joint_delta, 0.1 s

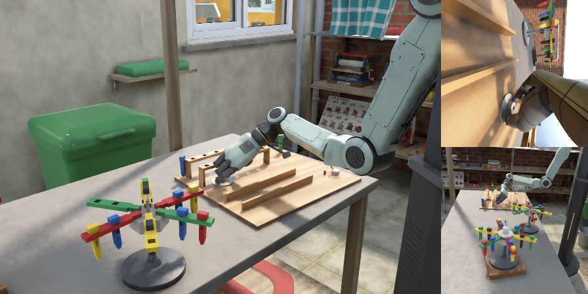R joints -25 14 83 51 -79 -129, 521 385 34, 45 49 -74, -73 68 0, 17, tips 20 31 148, 20 81 150, 8 52 89, -13 48 80. Torso joints 704. Base. Camera -681 539 582, 93 -11 -34, -13 -99 -2

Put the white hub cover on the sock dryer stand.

R500500498500502499495t500503500i501494500m500500500r500500500 B500500500
